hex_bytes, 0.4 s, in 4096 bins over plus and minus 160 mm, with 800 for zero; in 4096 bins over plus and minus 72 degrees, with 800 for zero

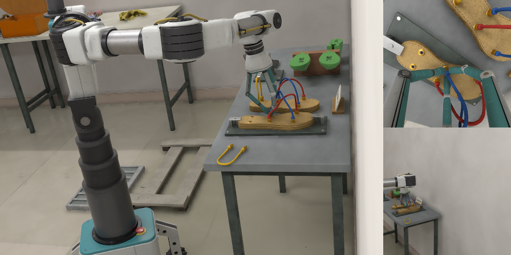R 156 652 1462, 14 99 -2, 97 -14 -19, 8, tips 0 -10 199, 9 5 199, -9 5 199. Base. Camera 1511, -7 42 91, 99 16 0

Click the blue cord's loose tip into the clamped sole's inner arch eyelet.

7F97CA879800800800F038008867CB7587A37B08A77AA7B0800800800
